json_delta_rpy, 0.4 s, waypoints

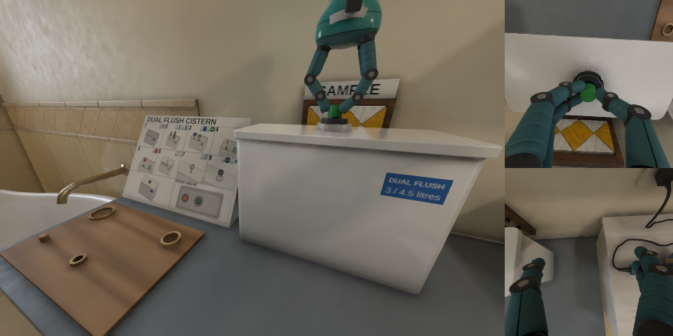R 515 -314 1110, 58 -8 -81, -4 -100 7, 126, tips 0 -75 145, 12 74 147, -12 74 146. L 547 25 1081, -2 -2 -100, 1 100 -2, 15, tips 0 17 145, 12 -13 146, -12 -16 147. Base. Head 23 20. Camera 194 36 1076, 87 37 -34, 39 -92 0

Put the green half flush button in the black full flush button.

{"right": {"position": {"x": -0.1, "y": 0.0, "z": -0.2}, "thumb": {"thumb_x": 0.0, "thumb_y": 0.8, "thumb_z": 0.0}, "index": {"index_x": 0.0, "index_y": -0.2, "index_z": 0.0}, "middle": {"middle_x": 0.0, "middle_y": 0.6, "middle_z": -0.4}}, "left": {"position": {"x": -0.3, "y": -0.3, "z": -9.5}, "rotation": {"roll": 0.0, "pitch": 0.1, "yaw": 0.0}, "grip": 0.00, "thumb": {"thumb_x": 0.0, "thumb_y": -7.2, "thumb_z": -2.9}, "index": {"index_x": 0.0, "index_y": 3.7, "index_z": -1.2}, "middle": {"middle_x": 0.0, "middle_y": 9.7, "middle_z": -3.2}}, "base": {"forward": 0.0, "left": -0.2, "turn_left": 0.0}}
